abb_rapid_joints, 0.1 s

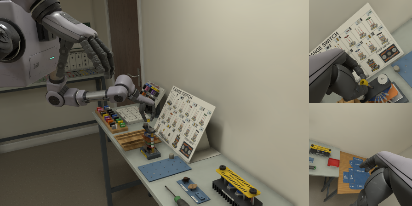R joints 33 99 135 -87 81 -135, 325 -310 599, 0 0 -100, 100 0 0, 96, tips 15 -12 123, 26 105 124, 5 106 125, -16 106 122, -40 102 103. L joints -20 19 119 -7 -68 42, 375 393 188, 3 2 -100, -87 -49 -3, 3, tips 14 -33 124, 21 -58 125, 5 -44 67, -12 -42 59, -27 -39 54. Torso joints 768. Base. Camera 550 -956 752, -10 94 -33, 100 9 -4
T_ROB_R: MoveAbsJ [32.7,98.8,134.7,-86.8,80.8,-135.3], vmax, fine, tool0;
T_ROB_R: g_MoveTo 96.0;
T_ROB_R: Set_thumb [15.0,-12.0,123.1];
T_ROB_R: Set_index [25.9,105.4,124.4];
T_ROB_R: Set_middle [5.0,106.3,125.3];
T_ROB_R: Set_ring [-16.1,106.2,121.7];
T_ROB_R: Set_little [-39.7,102.0,103.2];
T_ROB_L: MoveAbsJ [-19.7,19.0,119.2,-7.2,-68.0,42.1], vmax, fine, tool0;
T_ROB_L: g_MoveTo 2.6;
T_ROB_L: Set_thumb [14.0,-33.3,124.4];
T_ROB_L: Set_index [21.4,-58.4,125.3];
T_ROB_L: Set_middle [5.0,-43.6,66.7];
T_ROB_L: Set_ring [-11.6,-41.8,59.0];
T_ROB_L: Set_little [-27.4,-38.8,53.6];
Set_torso [768.4];
Set_base [0.0,0.0,0.0];

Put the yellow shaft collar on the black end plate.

T_ROB_L: MoveAbsJ [-19.2,18.4,118.9,-7.1,-68.7,41.3], vmax, fine, tool0;
T_ROB_L: g_MoveTo 0.0;
T_ROB_L: Set_thumb [15.5,-39.7,122.6];
T_ROB_L: Set_index [20.4,-52.4,123.4];
T_ROB_L: Set_middle [5.0,-43.6,66.6];
T_ROB_L: Set_ring [-11.4,-41.1,59.7];
T_ROB_L: Set_little [-27.2,-38.4,53.9];
Set_base [0.0,-0.1,0.0];
